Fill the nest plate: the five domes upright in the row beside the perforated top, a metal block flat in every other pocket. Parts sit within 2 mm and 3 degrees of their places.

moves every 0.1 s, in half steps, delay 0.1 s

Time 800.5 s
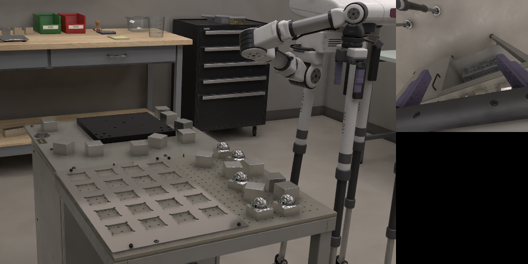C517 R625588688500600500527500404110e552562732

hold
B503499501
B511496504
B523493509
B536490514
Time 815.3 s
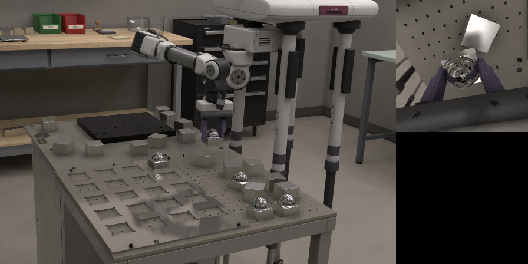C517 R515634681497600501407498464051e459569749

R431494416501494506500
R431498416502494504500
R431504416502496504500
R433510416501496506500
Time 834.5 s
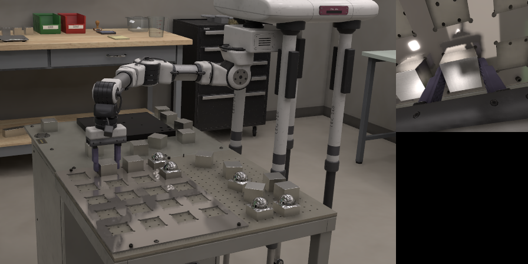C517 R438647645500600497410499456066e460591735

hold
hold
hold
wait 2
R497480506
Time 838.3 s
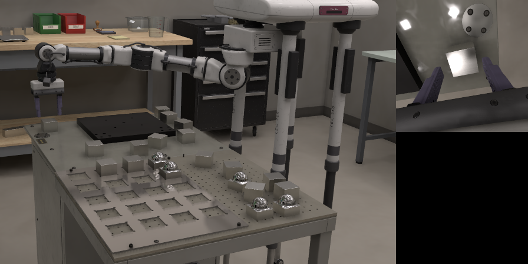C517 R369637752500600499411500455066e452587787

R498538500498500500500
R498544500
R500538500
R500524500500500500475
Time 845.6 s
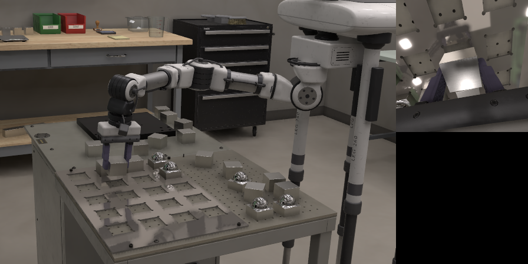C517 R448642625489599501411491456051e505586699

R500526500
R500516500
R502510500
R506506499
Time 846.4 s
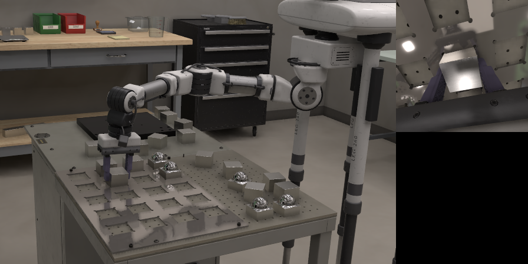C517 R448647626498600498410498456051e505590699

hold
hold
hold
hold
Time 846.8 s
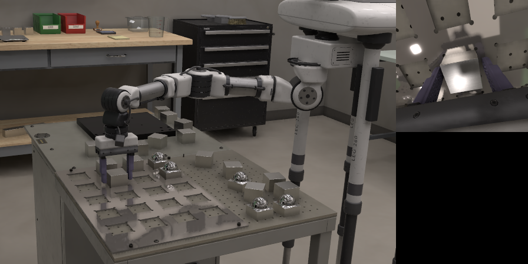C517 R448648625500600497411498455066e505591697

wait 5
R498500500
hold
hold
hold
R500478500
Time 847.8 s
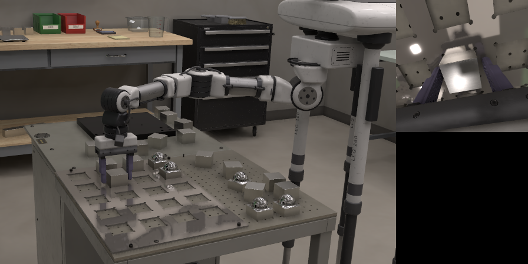C517 R448648625500600497411498455066e505591697

R500454504
R500430518500502500500
R504426541
R508442573
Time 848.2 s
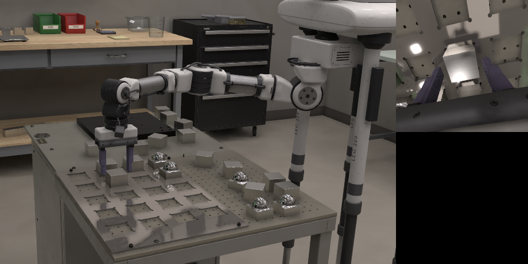C517 R448636629500600497410498456066e505585701

R511470602500502500500
R511490618
R513496620
R515498620500502498500
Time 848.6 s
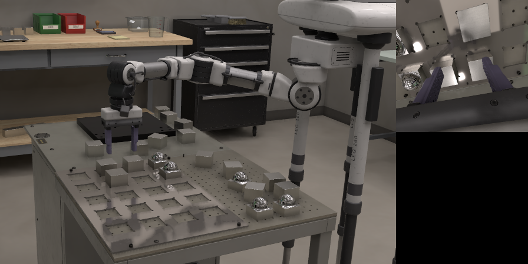C517 R451632651499600497410498457066e507582723

R515500620
R513502620500502500500
R513500618
R515500618
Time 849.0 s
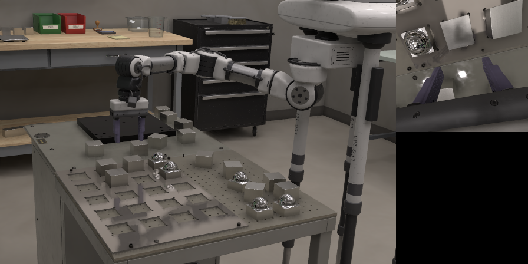C517 R454632676499600497409498458066e514582745

R515500620500502498500
R513502620
R513500618502502498500
R515500618
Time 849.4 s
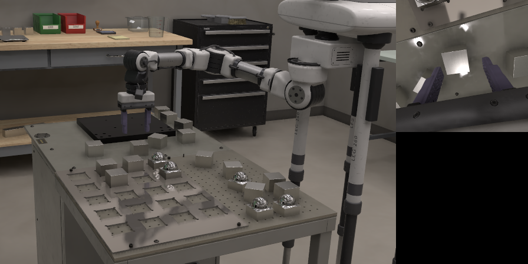C517 R456632698499600497409498459066e525582761

R515500620500502500500
R515502620500502500500
R513502618
R515502618500502498500
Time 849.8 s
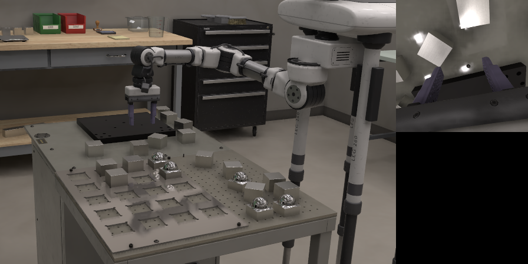C517 R460632725499600498408499460066e536583774

R515500618
R515500620500502500500
R513502618502502500500
R515502618
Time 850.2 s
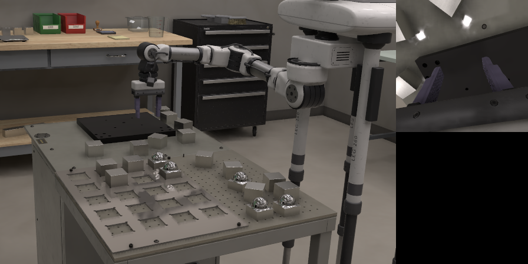C517 R462632750500600498408499461066e547584782

R515502618500502498500
R515502620500504498500
R515502618
R516502616
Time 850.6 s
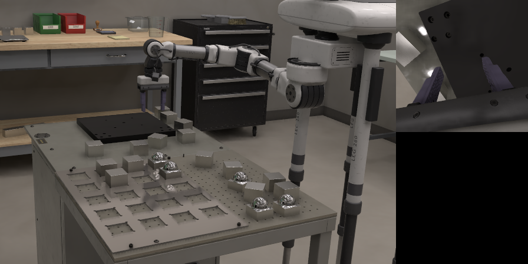C517 R465633775500600498407500463066e554585786

R515504618
R513508618502502500500
R514510616
R513512602500502500500
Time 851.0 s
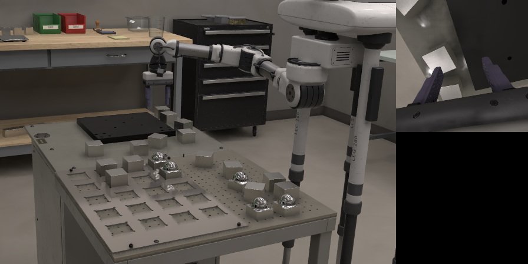C517 R468634799500600499407500464066e557586787

R511516586500502500500
R508518557
R504518535
R500510516
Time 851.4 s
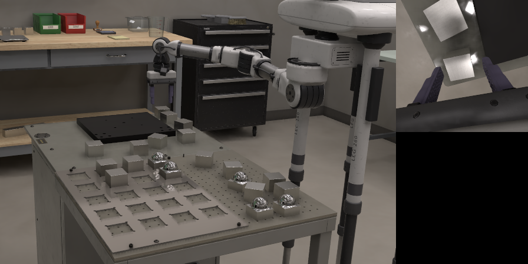C517 R470636812500600498407499464066e556588787

R499504506
hold
hold
R502512502
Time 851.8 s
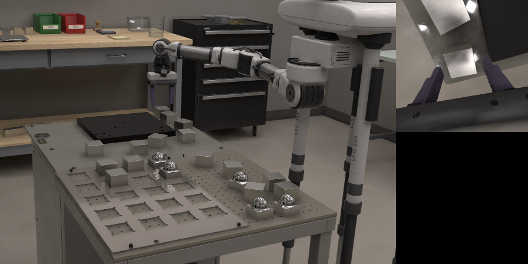C517 R470637813500600499407499464066e556588787

R504526504
R504538502
R502542500
R500534500
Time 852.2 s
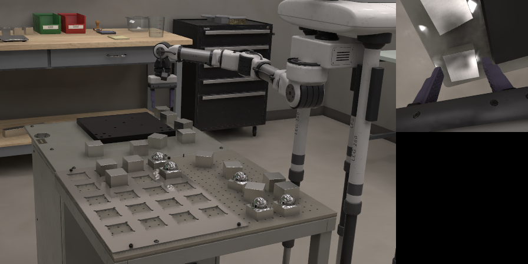C517 R471643814500600499407500464066e556591788

R498522500500500500475
R498512500
R500506498
R500502500
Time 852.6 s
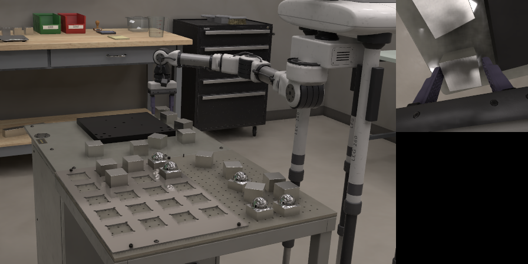C517 R470647814500600499407500464066e556593788

hold
hold
hold
hold
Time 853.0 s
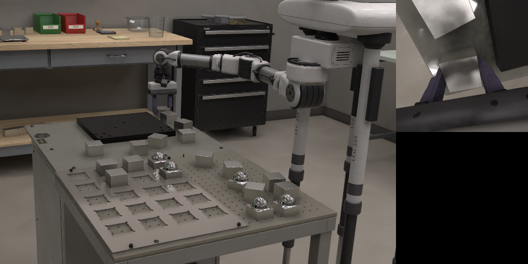C517 R470647814500600499407499465051e556593788

hold
R500480498
R499456492
R499430476
R497420453
R494434425502498502500
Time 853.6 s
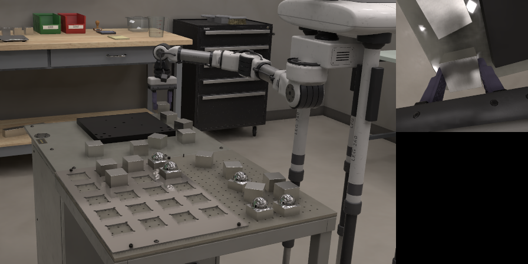C517 R470638811500600499407499464051e557587787

R493456401
R494480389502498502500e512494503
R492490383e502502500
R491496380500498502500e494502497
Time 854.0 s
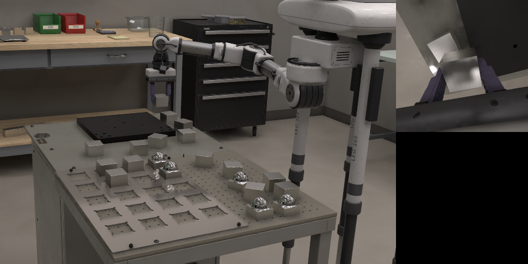C517 R469630790498600500407499463051e559584788

R491496380500498502500
R493498381
R493496381500498502500
R491496380
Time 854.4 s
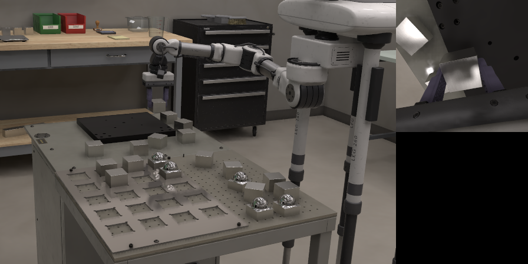C517 R467630762497600500407498462051e555583786

R491496382500498502500
R491498380500498502500
R493498381
R493498381500498502500
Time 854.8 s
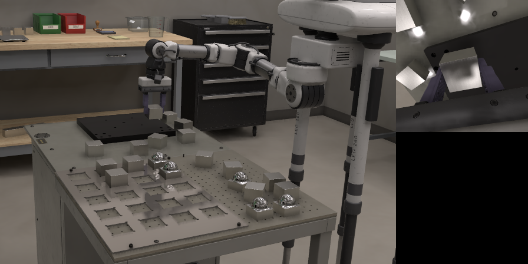C517 R466630740496600501408497461051e546582781

R493498381
R493498381502498502500
R492496383
R492496383500498502500
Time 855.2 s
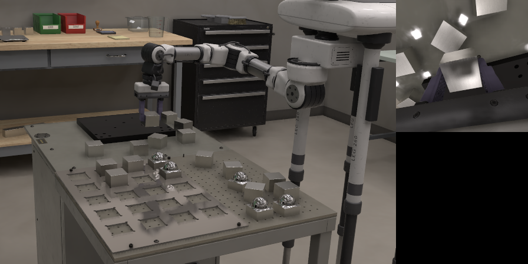C517 R464630713495600502408496460051e535580771

R493498381500498504500
R493498381
R493498381
R491498380500498502500
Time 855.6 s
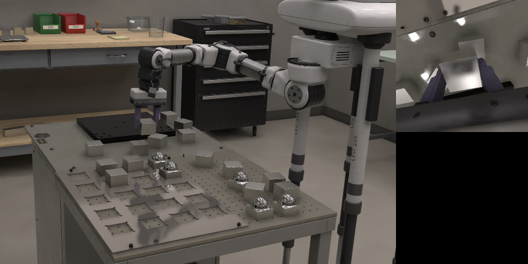C517 R463630691494600502409495459051e523578758

R491498380
R493498381
R494498383502498502500
R494498383
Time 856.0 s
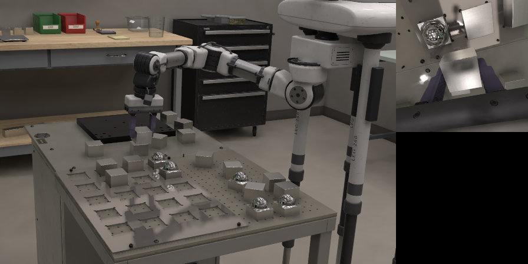C517 R462630666493600502409494459051e513577739

R493498381
R493500381500498502500
R493502381
R492506383500498504500
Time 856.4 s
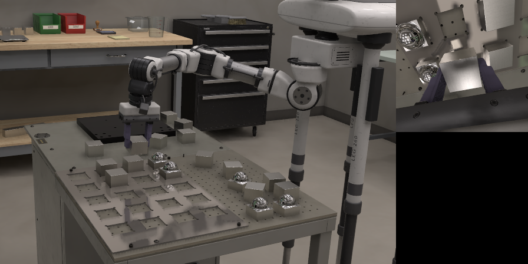C517 R460630642492600502410494457051e507578717

R492510383
R492518385502498502500
R494526389
R496538409
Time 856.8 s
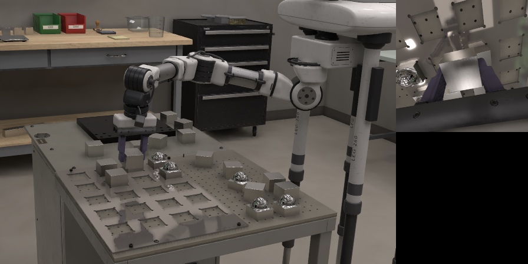C517 R459633618491600503410493456051e507581692

R497542435500500504500
R495538467
R497526488
R498512498
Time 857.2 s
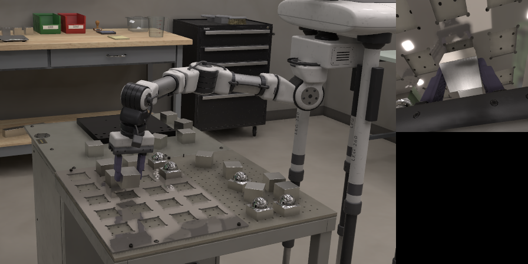C517 R458641606489599503410492456051e508585683

R500502500
hold
hold
R498510500502498502500
R498520498
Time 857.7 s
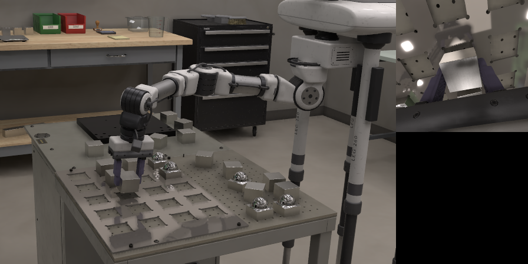C517 R458642605489599503411491456051e508586683

R500522498
R500514500
R504506498
R508504497498500498500
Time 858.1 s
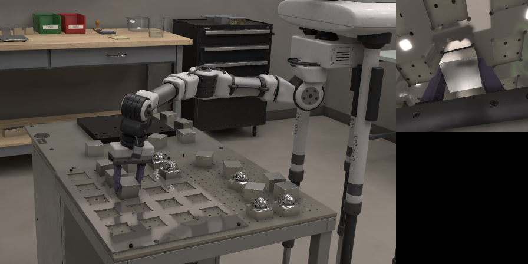C517 R458646605488599503411491455051e508588683

R506504499495500487500
R500508502494500479515
R500508502496498483500
R502504500
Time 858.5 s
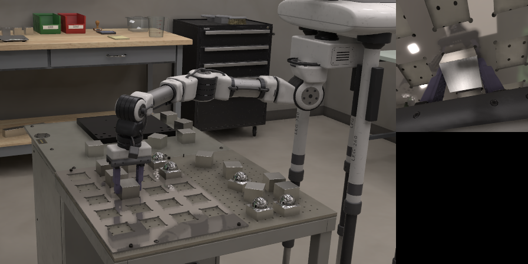C517 R458647605498600500410498455057e508590681

hold
hold
hold
R500480500
R500456502
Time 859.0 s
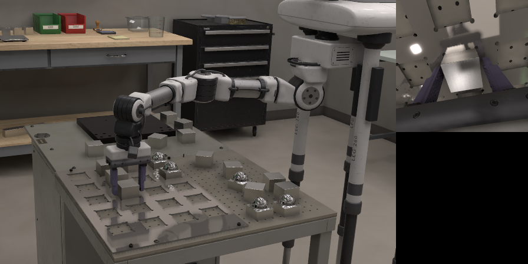C517 R459647605498600500411498455066e508590681

R501430510
R503422525500498500500
R510438555500496500500
R517462588500494500500
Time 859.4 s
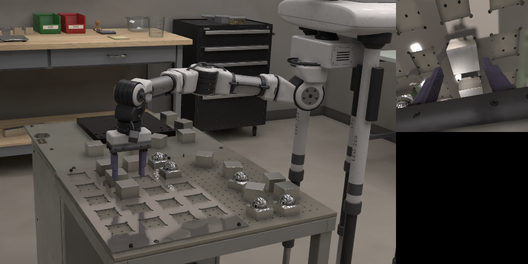C517 R460632610498600500411498454066e507582687

R521484607500494500500
R524494611498494498500
R526500611498494498500
R524500613500494498500
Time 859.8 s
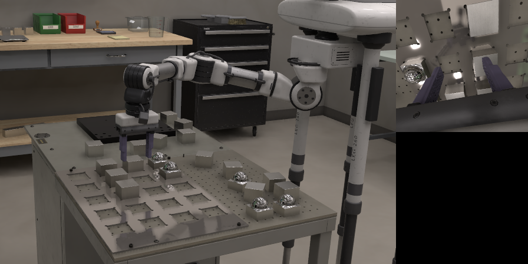C517 R464631633498600499414498450066e506580714

R524498611500492498500e518504611
R524500611500492498500
R524500613500494498500
R524500613500494500500
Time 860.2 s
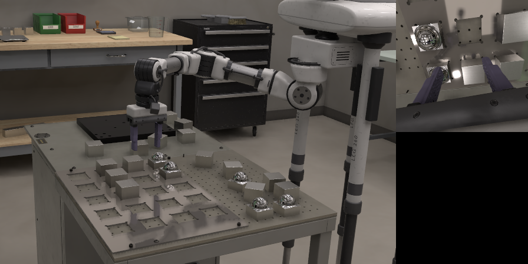C517 R469631656498600500416498445066e511580736

R524500611500494500500
R524502611500494498500
R524502613500492498500
R524500613500492498500
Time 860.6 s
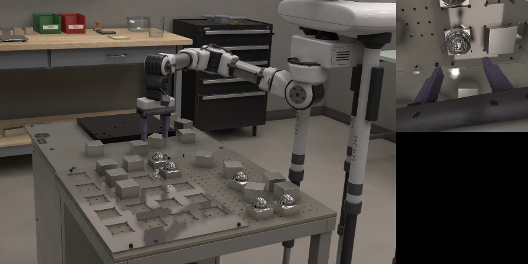C517 R474631676498600499418498442066e521581756

R526500611500494498500
R524500611500494498500
R524500611500494500500
R524500611500494500500
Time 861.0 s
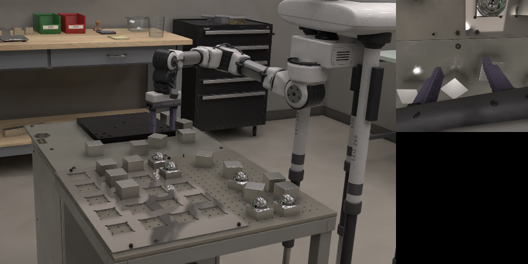C517 R479631702499600499422498438066e536582773

R524500611500494498500
R524500611500494498500
R524500611502494498500
R526502611502492500500
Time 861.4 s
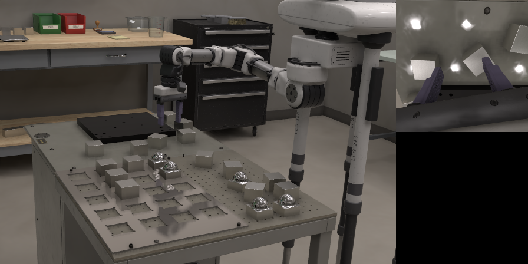C517 R484631722499600499424498435066e552584785

R524502609500492500500
R524504611500494500500
R524506611500494498500
R524510609500494498500
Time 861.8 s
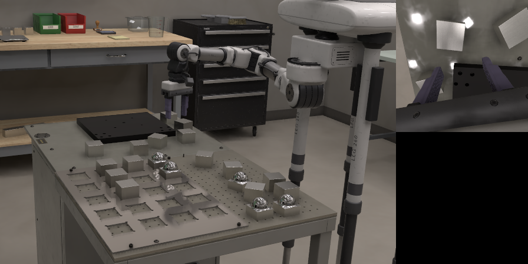C517 R489632745499600499428498431066e568587792

R522514595500494498500
R518518578502496500500
R512520554502496500500
R507520531
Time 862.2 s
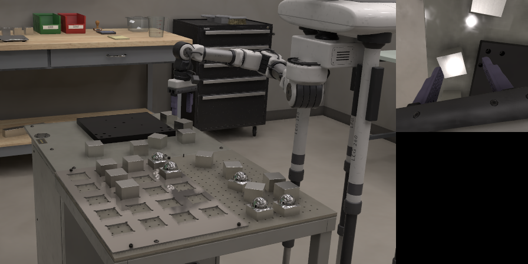C517 R493635763499600499431499428066e578590794

R503512512
hold
R500500500
hold
R500502500
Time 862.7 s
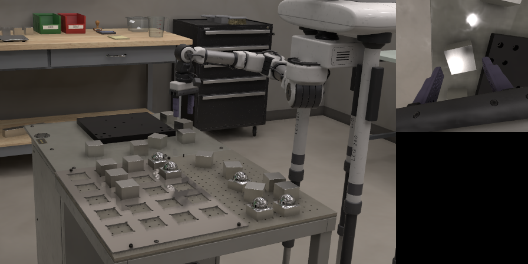C517 R493637766500600499431499427066e578591795

R502514500
R504528500
R504542500
R502548500e502534502
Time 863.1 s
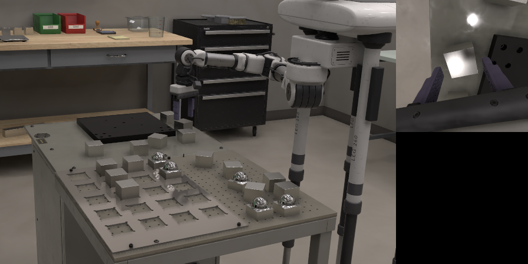C517 R494643766500600499431499427066e579593795

R500540500e502530502
R500528498498500500475e500516500
R500514498e502506500
R500508500
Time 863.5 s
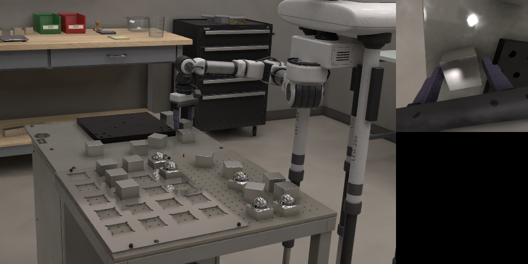C517 R494648766500600498431499428066e579598795

hold
hold
hold
hold
R500480496500500500490
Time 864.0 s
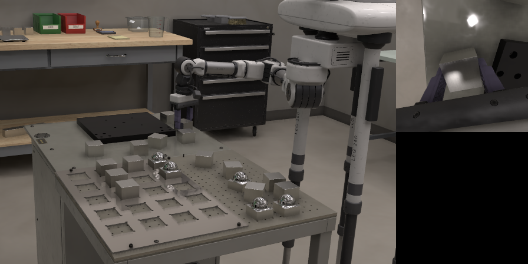C517 R494648766500600499431499428051e579598795

R497458488
R491438467500504502500
R486434442502506502500
R481442415502508502500
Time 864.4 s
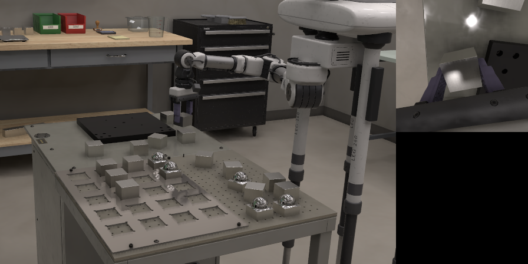C517 R492638760499600499429499429051e576592794

R479456399500508502500
R476470389500508504500
R474482387500508504500
R474490385500508504500
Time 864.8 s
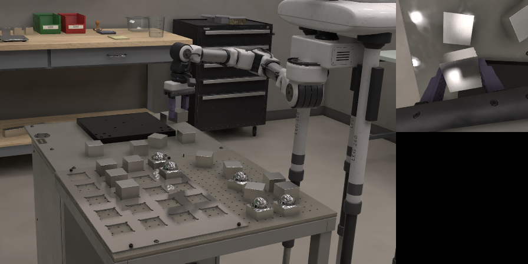C517 R488632738497600500425498433051e562587790

R476494385500508502500
R476496383500508502500
R474496383500510502500
R474498385500510504500
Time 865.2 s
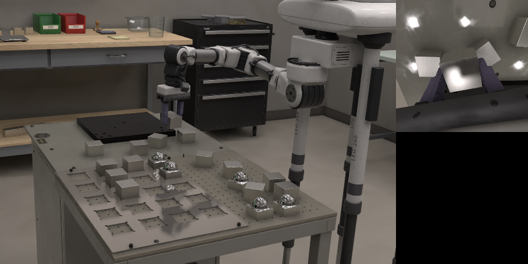C517 R483631713496600500421497438051e545583780

R474498385500508504500
R476498385500508504500
R476498385500508502500
R476498385502508504500
